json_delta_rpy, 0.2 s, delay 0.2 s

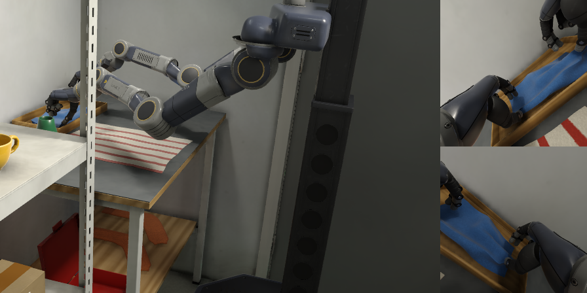R 762 -178 59, 17 3 -99, 98 12 17, 35, tips 15 22 125, 24 72 126, 6 72 125, -10 41 66, -21 39 59. L 742 6 38, 34 -5 -94, -93 13 -34, 34, tips 15 -23 124, 24 -71 126, 6 -71 125, -10 -40 66, -21 -39 60. Base. Camera -117 1441 569, 20 -92 -34, -96 -25 10

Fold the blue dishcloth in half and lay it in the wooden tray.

{"right": {"position": {"x": 1.7, "y": -1.2, "z": -0.1}, "rotation": {"roll": -0.3, "pitch": 0.6, "yaw": -0.3}}}
